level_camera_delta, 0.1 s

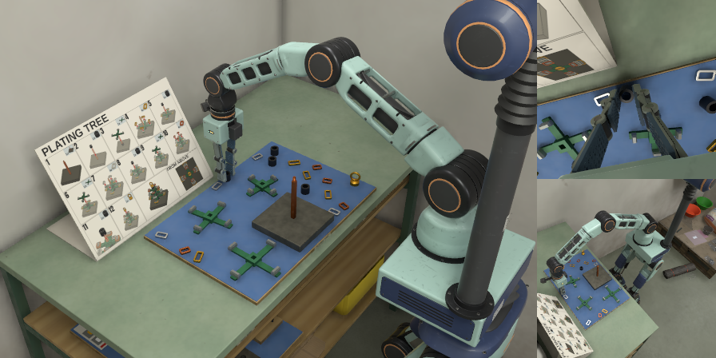R -118 1114 1470, 0 100 0, 61 0 79, 23. Base. Camera 1156, 0 61 79, 100 0 0

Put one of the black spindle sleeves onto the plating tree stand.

R500500500500500500494 B500500500
